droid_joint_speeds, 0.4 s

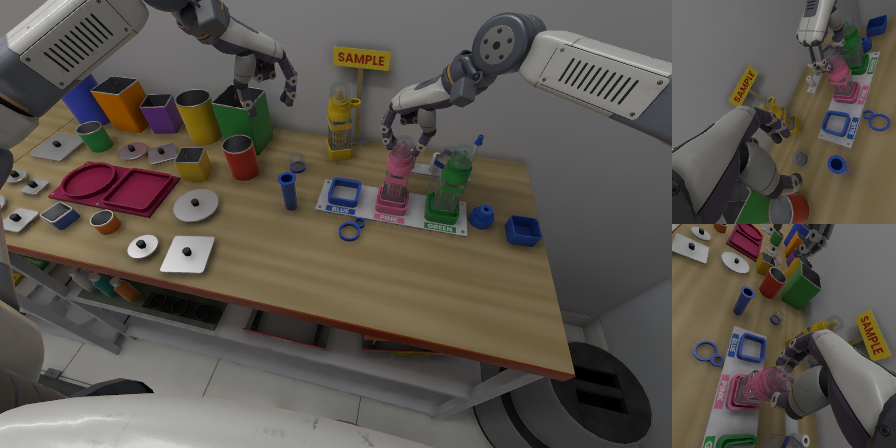R joints 97 25 -94 78 109 -55 -21, 614 0 169, 0 1 -100, 34 94 1, 32, tips 15 23 124, 24 70 125, 6 70 125, -10 43 56, -22 42 51. L joints 85 57 -63 98 90 -75 0, 580 245 243, 1 0 -100, -77 64 0, 52, tips 15 -13 124, 24 -80 125, 7 -80 125, -10 -40 66, -21 -39 59. Torso joints 644. Base. Camera 124 18 529, 60 14 -79, 23 -97 0

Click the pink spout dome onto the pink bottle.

[0.01, 0.00, 0.01, -0.01, 0.01, -0.02, -0.01, 0.79, -0.006, -0.070, 0.022, 0.005, 0.039, 0.010, 0.001, 0.039, 0.013, 0.000, 0.000, 0.000, 0.000, 0.000, 0.000, 0.00, 0.00, 0.00, 0.00, 0.00, 0.00, 0.00, 0.46, 0.000, 0.000, 0.000, 0.000, 0.000, 0.000, 0.000, 0.000, 0.000, 0.000, 0.000, 0.000, 0.000, 0.000, 0.000, 0.001, 0.000, 0.000, 0.000]
